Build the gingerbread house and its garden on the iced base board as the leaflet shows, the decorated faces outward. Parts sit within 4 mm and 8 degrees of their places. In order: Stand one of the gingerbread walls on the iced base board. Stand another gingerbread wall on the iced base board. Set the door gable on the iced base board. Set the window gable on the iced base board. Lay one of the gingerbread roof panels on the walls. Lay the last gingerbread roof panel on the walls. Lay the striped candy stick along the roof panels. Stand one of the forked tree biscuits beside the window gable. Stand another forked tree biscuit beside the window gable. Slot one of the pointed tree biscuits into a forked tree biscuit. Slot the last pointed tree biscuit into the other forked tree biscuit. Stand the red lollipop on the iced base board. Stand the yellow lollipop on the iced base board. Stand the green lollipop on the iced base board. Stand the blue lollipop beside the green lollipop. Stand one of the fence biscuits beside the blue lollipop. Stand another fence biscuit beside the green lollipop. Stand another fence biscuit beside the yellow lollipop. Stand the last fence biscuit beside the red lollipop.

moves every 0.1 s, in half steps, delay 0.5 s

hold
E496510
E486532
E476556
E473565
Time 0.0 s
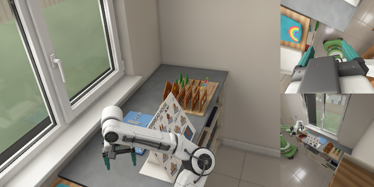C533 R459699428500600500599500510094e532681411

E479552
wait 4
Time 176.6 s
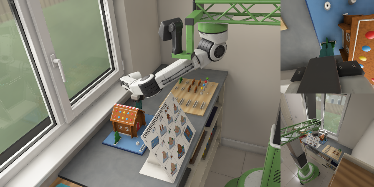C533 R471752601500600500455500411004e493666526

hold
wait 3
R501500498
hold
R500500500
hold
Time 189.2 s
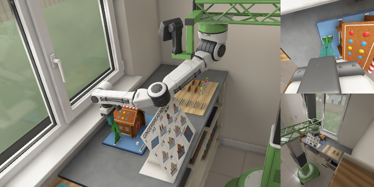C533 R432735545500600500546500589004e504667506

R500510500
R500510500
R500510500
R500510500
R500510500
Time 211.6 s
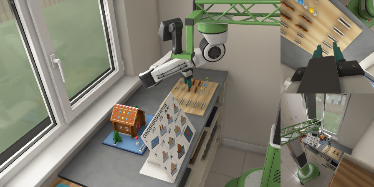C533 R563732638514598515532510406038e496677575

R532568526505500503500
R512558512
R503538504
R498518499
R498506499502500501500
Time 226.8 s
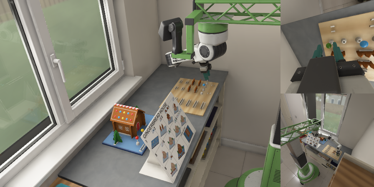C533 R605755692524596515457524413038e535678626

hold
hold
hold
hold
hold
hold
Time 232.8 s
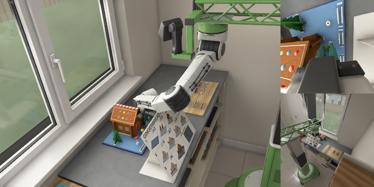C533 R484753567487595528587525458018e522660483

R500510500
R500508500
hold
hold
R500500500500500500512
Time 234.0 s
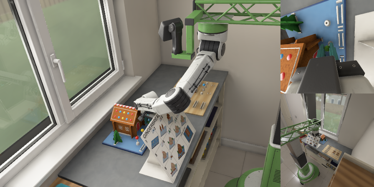C533 R484757567487595528587525458018e523663484

R502472501
R502440501500500500508
R500410500
R500398500
R500396500e509448480
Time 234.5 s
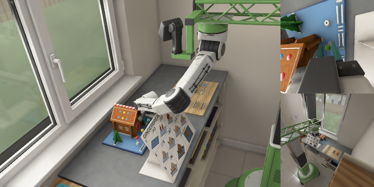C533 R484757567487595528587525458030e523663484

R504406502e515468483
R515436514499506497500e506488492
R531466528497512496500e493508505
R554486550495522496500e480530519
R572496568496530494500e458522537
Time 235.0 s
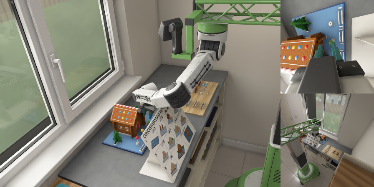C533 R484737567486595528587525458038e523650480

R581500576495534493500e439512553
R584500575492534494500
R585500576492534494500
R585500576492536494500
R585500576492536494500
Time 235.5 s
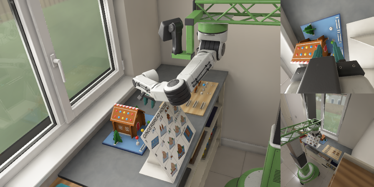C533 R491725573491596527584522450038e522651480

R584500575493534497500
R584500576493534497500
R584500576490536497500
R581500576490536497500e455512654
R581498576492534498500e470510654
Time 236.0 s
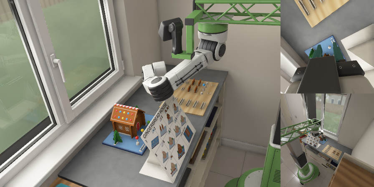C533 R513725593504597522565514425038e504655499

R582498575492534498500e486512655
R582500575494534499500e500512653
R581500576496534498500
R581498576498534499500
R581500576500534500500
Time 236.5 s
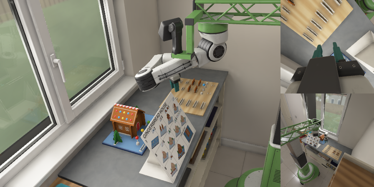C533 R536725614512599511537505407038e489660535

R581500576500534500500
R581500576500534500500e551498620
R580500578502534501500e558494614
R579510576503534499500e566500603
R576524572501532498500e570510589
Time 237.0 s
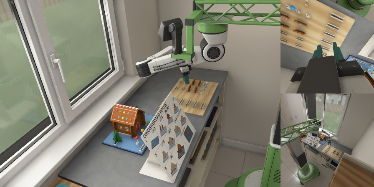C533 R557725634515599501506500400038e490663575

R568546566501530498500e573520575
R559566557502526501500e569528560
R542578542502518501500e556536536
R525578527502510501500e541536517
R509560513503504499500
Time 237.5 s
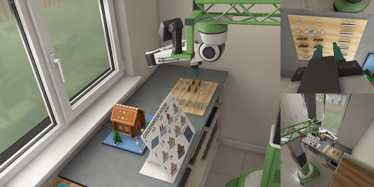C533 R579726654514599496474500403038e505663607

R501540503
R498520499
hold
hold
R500498500500500500500
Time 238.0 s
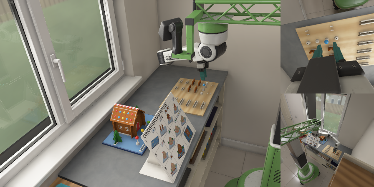C533 R593743668513599492455499411038e522670621

R500502500
R500522500
R501542498
R501544498
R500534500
R500520500
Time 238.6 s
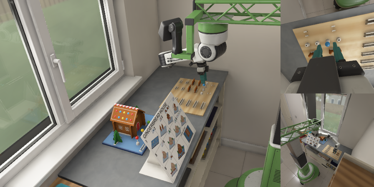C533 R593749668513599493455500411038e523673621

hold
hold
R500500500500500500462
hold
hold
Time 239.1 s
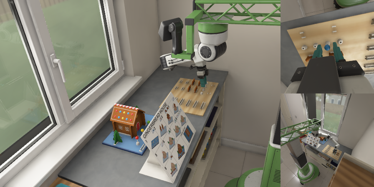C533 R593757668513599493455500411038e525678620

hold
hold
hold
hold
hold
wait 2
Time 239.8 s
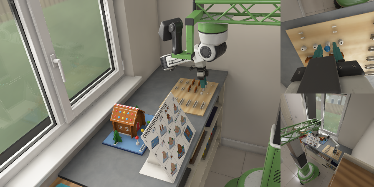C533 R593758668513599493454500411027e526678619

R500476500e493484505
R499454497e486472507
R492446494500496500500
R483450485500490500500
R463468467498480499500
R445486452498470499500
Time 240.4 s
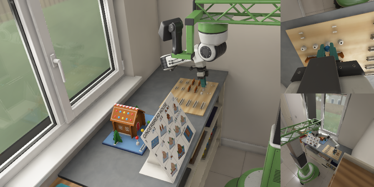C533 R593758668513599493454500411018e526678619

R435498442498464499500e434504424
R430500438500462500500e436502416
R428500437500462500500e439502409
R427500439498462499500e444502404
R427500439498462499500e450502401
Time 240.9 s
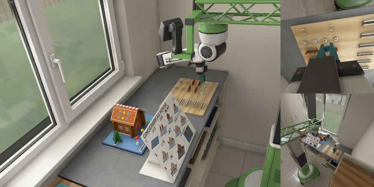C533 R589747664514599495462500408018e518673616

R427500439498462499500e457502395
R426500436499460497500e463496392
R426500436501460498500e469492388
R426500438500462500500
R427498439498462499500
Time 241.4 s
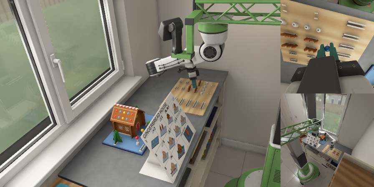C533 R570746648516599500496500400018e501674593

R427498439498460499500
R428500437500460500500
R426500438500462500500
R426500438500462500500
R426500438500462500500
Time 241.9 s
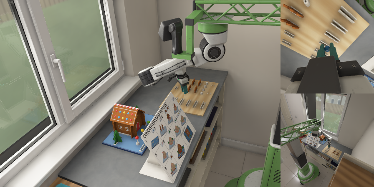C533 R551746632516598506532501405018e492673563

R426500438501462498500
R426500438501460498500e529478407
R426500436500460500500
R426500436500462500500
R426500438500462500500
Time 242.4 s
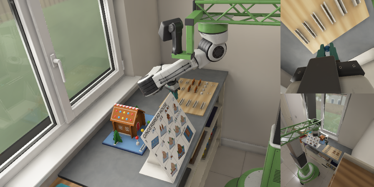C533 R529746613513598512567500425018e494669528

R426498438502460501500
R428500441502462501500
R443508453500470500500
R460516468500480500500
R481524484500490500500
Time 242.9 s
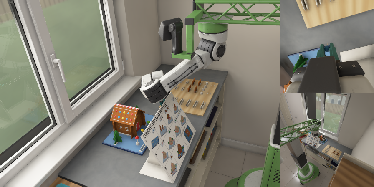C533 R509746596509598517589500454018e503665506

R495526493
R500518500
hold
hold
hold
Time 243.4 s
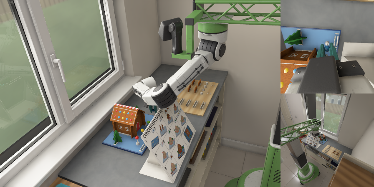C533 R493749584504598519598500479018e510665497

R500500500
R501504498
R503506499
R502508501
R500510500
R500512500
R500510500
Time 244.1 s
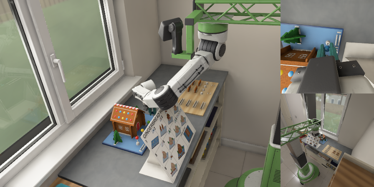C533 R493752584504598519598500480018e510667497

R500510500
R500510500
R500510500e496500503
R500508500
hold
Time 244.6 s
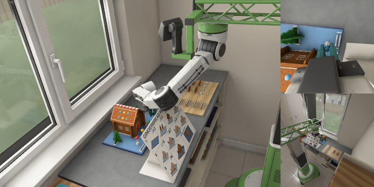C533 R493755584504598519598500480018e511669498

hold
R500502500500500500512
hold
hold
hold
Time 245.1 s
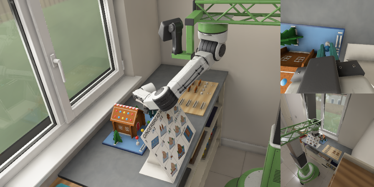C533 R493757584504598519598500480018e510669498

R502500501
hold
hold
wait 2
R500472500
R501448503
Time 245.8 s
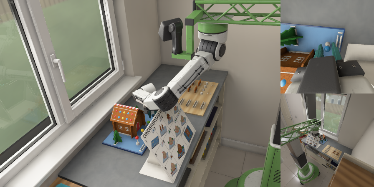C533 R493757584504598520598500480030e510669498

R513454515497500501500
R529474532495502502496
R551490555490504502500
R567496572486506502500
R574500582485506504500
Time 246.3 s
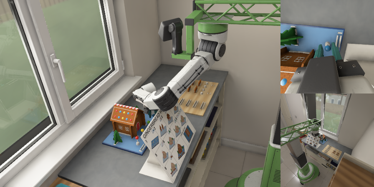C533 R493753584504598519598500480030e510666497

R575500585485506504500e448522617
R577500584485506504500
R577500584488506503500
R577500585492506503500
R576500587495506502500
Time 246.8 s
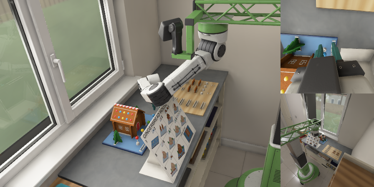C533 R503749595503599513597500477030e502667508

R576498587498506499500
R577498585500508500500e512522614
R577500585502508501500e518516615
R578500588502506501500
R576500587500506500500
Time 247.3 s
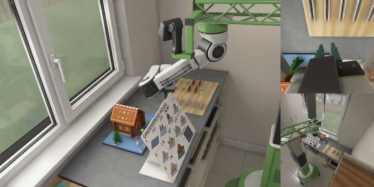C533 R524749617500600501596500472026e493675541

R576498587500506500500
R578500588501506498500
R577500585503506499500e552500600
R577500585502506501500e556494600
R576498587502506501500e562492596
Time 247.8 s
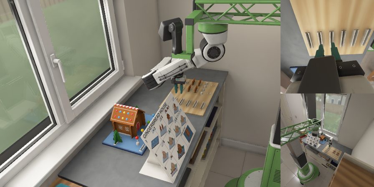C533 R546749643500600500594500466026e500682579

R576498587503506499500e570490591
R573498588503506499500
R574498586502506501500
R569500582500506500500
R552510563
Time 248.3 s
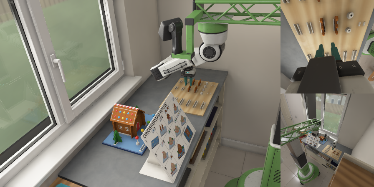C533 R565749664500600499592500461026e512683601

R531522542503504499500
R515530520
R503528508
R499516502
hold
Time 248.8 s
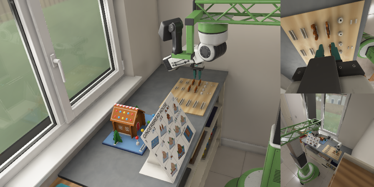C533 R585749686500600499590500456026e533680624

R500500500
R498500499
hold
hold
R500520500e506502501
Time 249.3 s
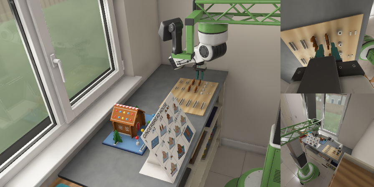C533 R590755692500600500589500454026e541681627

R500540500e512508499
R501544498
R500532500
R500516500
hold
R500500500
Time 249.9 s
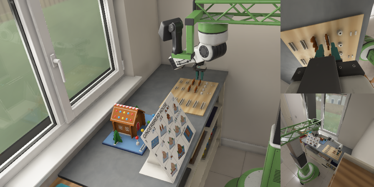C533 R590757692500600500589500454026e541681627

R500500500500500500474
hold
hold
hold
hold
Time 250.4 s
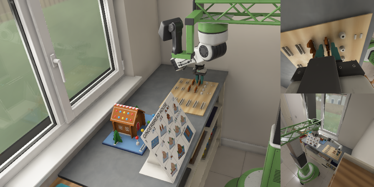C533 R590764692500600500589500454026e543684627

hold
hold
hold
hold
hold
R500478500
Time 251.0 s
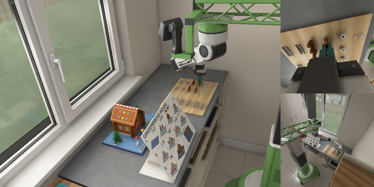C533 R590764692500600500589500454006e543684626

R499452497
R490428489
R479416474
R462426451e429478473
R447448430
R436472416
